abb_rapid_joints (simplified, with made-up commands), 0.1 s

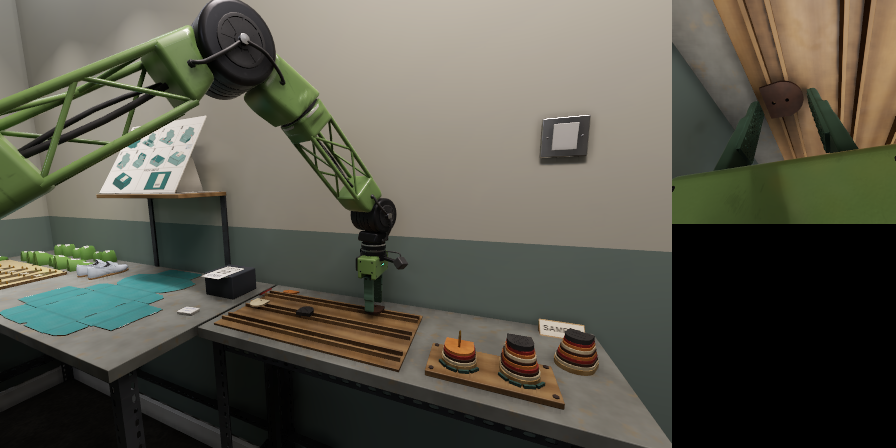R joints 0 51 85 0 44 66, 977 -8 31, 0 0 -100, -92 -40 0, 57. Torso joints 592. Base. Camera 408 -524 357, 65 75 -14, 76 -65 -2
MoveAbsJ [0.5,50.9,85.1,0.0,44.1,66.2], v10, fine, tool0;
g_MoveTo 57.2;
Set_torso [592.4];
Set_base [0.0,0.0,0.0];

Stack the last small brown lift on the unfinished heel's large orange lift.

MoveAbsJ [0.5,51.4,85.3,0.0,43.3,66.2], v60, fine, tool0;
Set_base [0.0,-0.1,0.0];
